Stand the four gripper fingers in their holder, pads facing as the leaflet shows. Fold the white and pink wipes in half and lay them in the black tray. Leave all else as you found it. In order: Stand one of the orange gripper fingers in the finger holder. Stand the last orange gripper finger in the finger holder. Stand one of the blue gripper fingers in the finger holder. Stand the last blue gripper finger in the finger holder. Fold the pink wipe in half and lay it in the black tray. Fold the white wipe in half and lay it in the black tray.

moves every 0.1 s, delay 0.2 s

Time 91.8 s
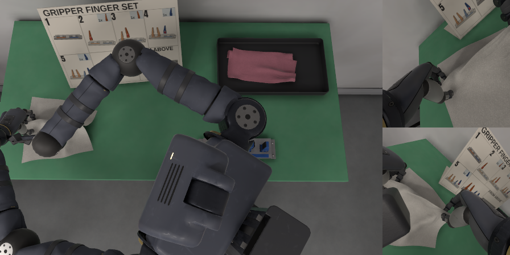C576 R402739315501600500498500600000t515541623i516557624m507545564r490542557l478541552e460675342 L358755317500600500499500400014t515471625i515427626m506456574r490460566l479461560e390702223

Lt500496499i500502500
Lt500491497i500508498m500500499r500500499l500500499
L500502501t501486495i501513497m500500497r500500497l500500497
Lt501485495i502516496m500500497
Lt501491497i502511498m500500497r500500497l501499497
Lm500500497r500500497
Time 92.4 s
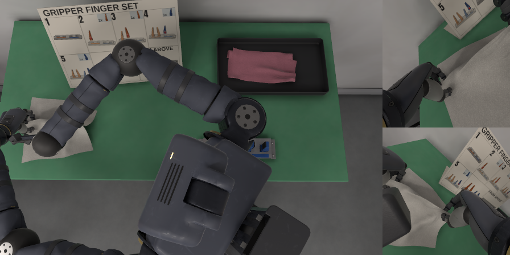C576 R402740315501600500498500600000t515541623i516557624m507545564r490542557l478541552e460675342 L358756318500600500499500400000t516459622i516435624m506456572r490460564l479461558e391702223

Lt500496499i500504499m500500497r500500497l501499498
Li500505499m500500497r500500497l500500498
Lt500495499m500500497r500500497l500500498
Li500506499m500500497l500500498
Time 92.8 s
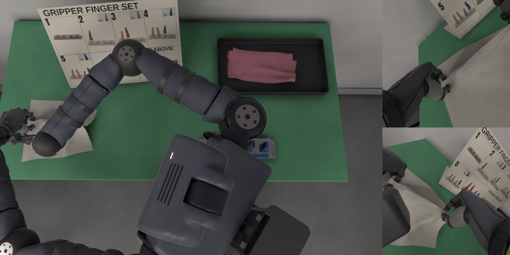C576 R402740315501600500498500600000t515541623i516557624m507545564r490542557l478541552e460675342 L358756318500600500499500400000t516455621i517440623m506456568r490460560l479459555e391702223

Lt501494498m500500497r500499498l500499498
Lt501493498i501507498
Li501508498m500499498l500499499
Li501507498r499499499
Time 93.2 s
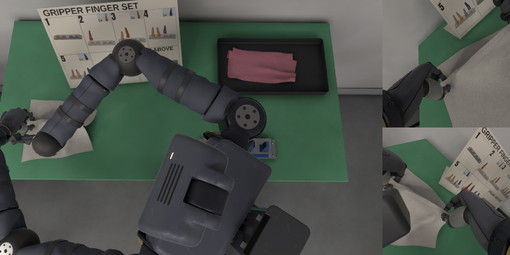C576 R402740315501600500498500600000t515541623i516557624m507545564r490542557l478541552e460675342 L358756318500600500499500400000t516455622i516440624m506456564r491460557l479459552e391702223

L500500500t501495498i501506498
L500499500t501496499i501505499r500498499
L500495500i500504499
L500491500t500497500
L500484500t500497499
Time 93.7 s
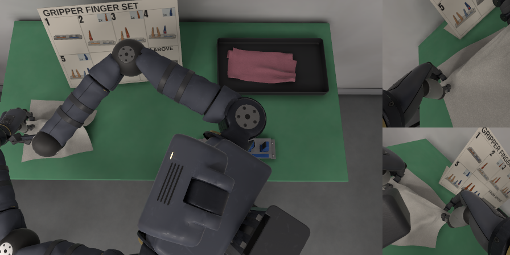C576 R402740315501600500498500600000t515541623i516557624m507545564r490542557l478541552e460675342 L358755317500600500499500400000t516455622i516440625m506455563r490458556l478458551e390702223

L500479500
L501476500
L501475500r499500500
L500478500m500500501
